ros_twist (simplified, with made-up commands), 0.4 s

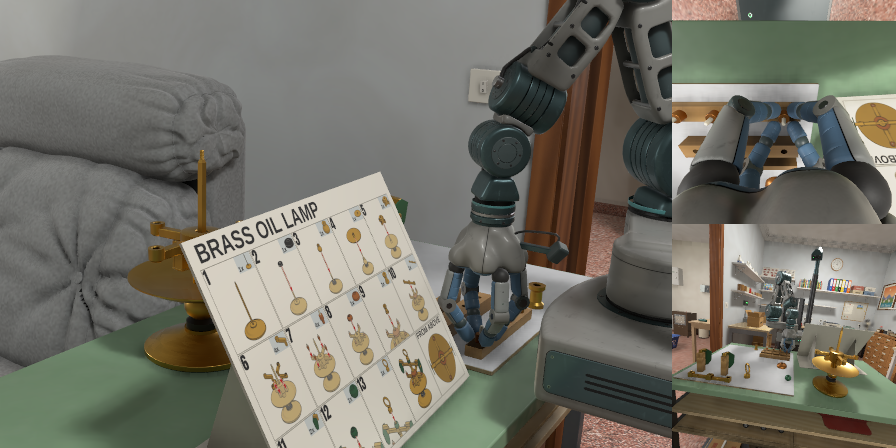R 296 2 43, 0 0 -100, 70 71 0, 20, tips 0 -19 157, 19 0 157, 0 20 157, -20 0 157. Base. Camera -136 1074 498, 52 -81 -26, -84 -55 4

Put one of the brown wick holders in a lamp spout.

twist: {linear: {x: 0.000, y: 0.000, z: 0.000}, angular: {x: 0.00, y: 0.00, z: 0.00}}
gripper: {position: 0.010}
thumb: {thumb_x: 0.000, thumb_y: -0.004, thumb_z: 0.001}
index: {index_x: 0.006, index_y: 0.000, index_z: 0.001}
middle: {middle_x: 0.000, middle_y: -0.009, middle_z: 0.000}
ring: {ring_x: 0.004, ring_y: 0.000, ring_z: 0.000}
cmd_vel: {linear: {x: 0.000, y: 0.000}, angular: {z: 0.000}}
